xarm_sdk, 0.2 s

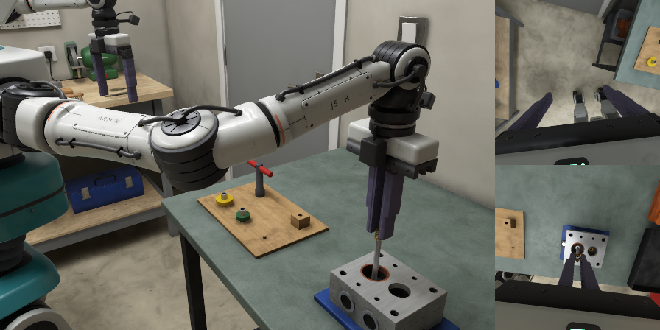R 336 -715 166, 0 0 -100, -35 -94 0, 14. L 430 101 254, 0 0 -100, 0 -100 0, 128. Camera -224 -902 535, 70 58 -41, 62 -78 -3
right.set_servo_cartesian([336.1, -714.8, 166.3, 180.0, 0.0, -20.6])
right.set_gripper_position(92)
left.set_servo_cartesian([429.6, 101.3, 254.3, 180.0, 0.0, 0.1])
left.set_gripper_position(850)

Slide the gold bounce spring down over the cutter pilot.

right.set_servo_cartesian([336.0, -714.8, 161.3, 180.1, -0.2, -20.6])
right.set_gripper_position(2)
left.set_servo_cartesian([429.5, 101.1, 254.4, 180.0, 0.0, 0.1])
